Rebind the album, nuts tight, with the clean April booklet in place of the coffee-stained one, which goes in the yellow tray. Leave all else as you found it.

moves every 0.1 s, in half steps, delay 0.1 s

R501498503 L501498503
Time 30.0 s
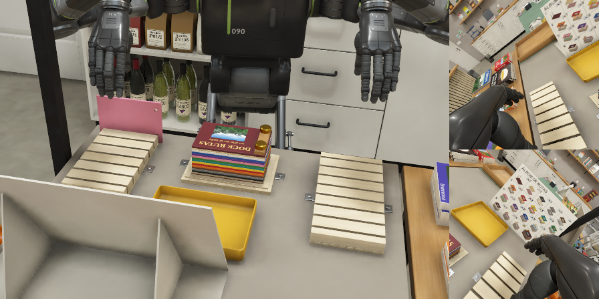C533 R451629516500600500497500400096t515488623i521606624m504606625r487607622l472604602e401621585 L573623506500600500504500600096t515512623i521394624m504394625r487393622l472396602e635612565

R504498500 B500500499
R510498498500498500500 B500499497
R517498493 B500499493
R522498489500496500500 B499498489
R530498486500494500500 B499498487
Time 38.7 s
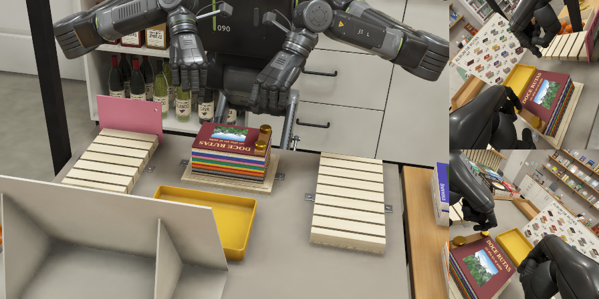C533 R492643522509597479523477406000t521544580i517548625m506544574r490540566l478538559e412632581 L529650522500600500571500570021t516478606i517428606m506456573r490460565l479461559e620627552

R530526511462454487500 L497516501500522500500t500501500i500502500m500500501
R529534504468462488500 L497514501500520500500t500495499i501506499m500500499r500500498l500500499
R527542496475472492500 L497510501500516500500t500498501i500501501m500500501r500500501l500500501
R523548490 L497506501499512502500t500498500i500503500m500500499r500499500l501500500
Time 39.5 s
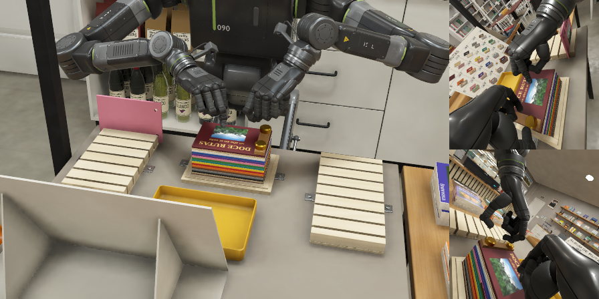C533 R503656520531585457550447432000t521544580i517548625m506544574r490540566l478538559e408650592 L528656522500600500585500553018t516476606i517431607m506456574r490460566l479461559e621629554

L499498502500502500500
hold
R499498502
hold
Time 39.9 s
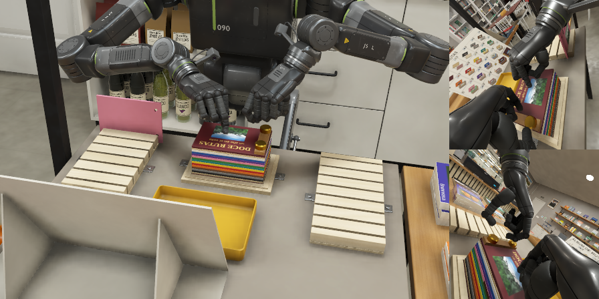C533 R504660519531585457550447432000t521544580i517548625m506544574r490540566l478538559e410652592 L528656522500600500586500551019t516477606i517429607m506456574r490460566l479461560e621629554

hold
hold
R498496504
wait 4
R499502502
R499508502
R499514502
R499514502
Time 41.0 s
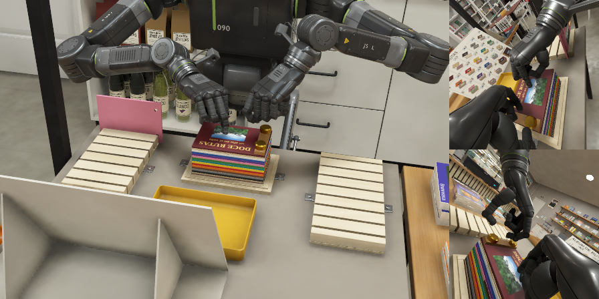C533 R504660519531585457550447432000t521544580i517548625m506544574r490540566l478538559e409652592 L528656522500600500586500551019t516477606i517429607m506456574r490460566l479461560e621629554

R499512502
R499514502
R499520502
R499524502
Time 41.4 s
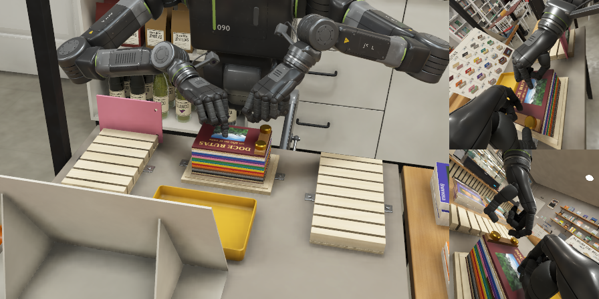C533 R504662519532584457550446432000t521544580i517548625m506544574r490540566l478538559e410654593 L528656522500600500586500551019t516477606i517429607m506456574r490460566l479461560e621629554

R500530500
R500532500
R501532498i500497499
hold
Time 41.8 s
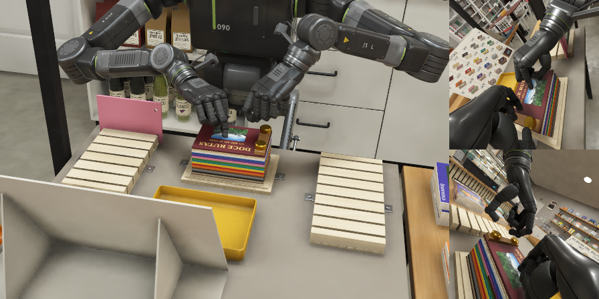C533 R504662520532583455550445433000t521544580i517551625m506544574r490540566l478538559e409654594 L528656522500600500586500551019t516477606i517429607m506456574r490460566l479461560e621629554

Ri501495498
Ri501494498
hold
R502534496i501496499 L501506498
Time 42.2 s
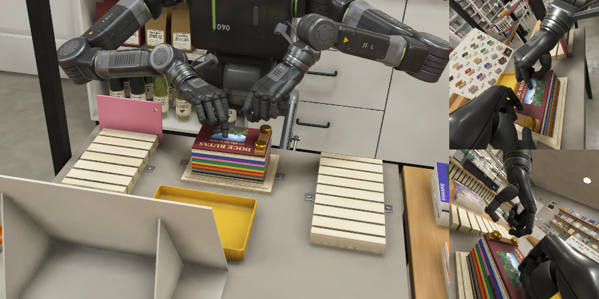C533 R504662520533583455550444433000t521544580i517551626m506544574r490540566l478538559e409655595 L528656522500600500586500551019t516477606i517429607m506456574r490460566l479461560e621629554

R502536496i501494498 L501518498
R502540496i501493498 L502528496
Ri501491497 L503532495
R503540495 L503526495
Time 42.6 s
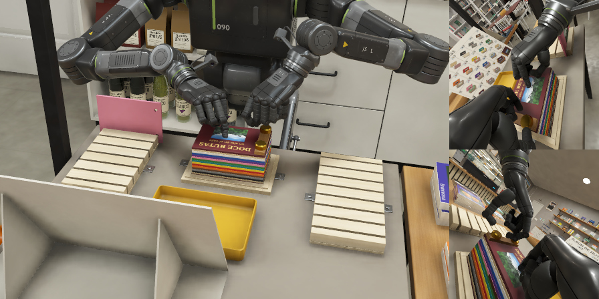C533 R504663520533583455549444434000t521544580i517552626m506544574r490540566l478538559e409655595 L528660522500600500586500551019t516477606i517429607m506456574r490460566l479461560e622631554

R503542495i502490497
L501504498
Ri502490496
Ri502489496
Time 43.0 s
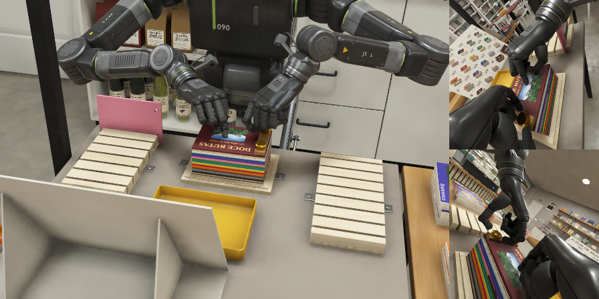C533 R504663520533583454549444434000t521544580i517551626m506544574r490540566l478538559e409655595 L528662522500600500586500551019t516477606i517429607m506456574r490460566l479461560e622632555

R502544496i502488496
Ri501489496
Ri502487495 L501500494
Ri502487495 L500502491
Ri502487495
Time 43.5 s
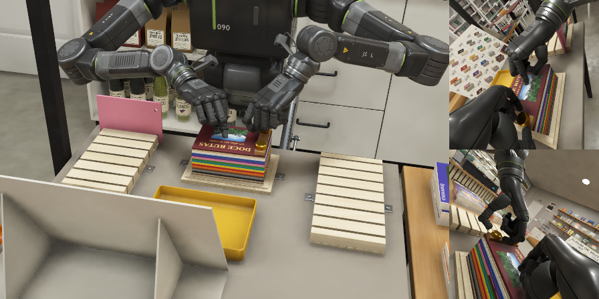C533 R504663520533583454549443434000t521544580i517550625m506544574r490540566l478538559e409655595 L528662522500600500586500551019t516477606i517429607m506456574r490460566l479461560e622632555

R501544498
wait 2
L499502497
L499502497500498500500t501497500i500503500
Ri502487495 Lt501495500i501505500
